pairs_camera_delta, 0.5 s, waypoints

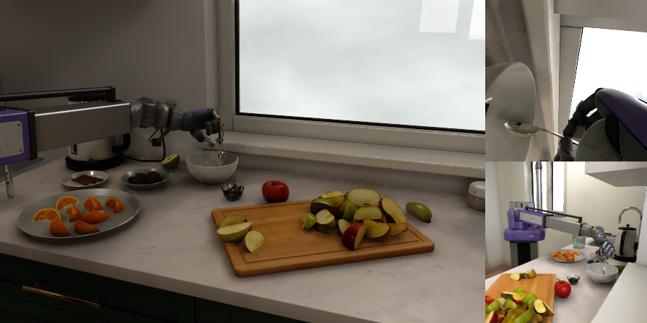R -53 -54 1267, 77 61 -17, 55 -50 67, 0, tips 18 40 103, 20 54 103, 7 32 70, -8 29 64, -18 31 57. Camera 470, 0 -95 -32

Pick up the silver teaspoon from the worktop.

position x=+22 y=-16 z=-81 rotation rx=-3.2 ry=+10.1 rz=-0.3 thumb thumb_x=+0 thumb_y=+5 thumb_z=-2 index index_x=+1 index_y=-6 index_z=-4 middle middle_x=+0 middle_y=+0 middle_z=+0 ring ring_x=+0 ring_y=+0 ring_z=-1 little little_x=+1 little_y=+0 little_z=+0
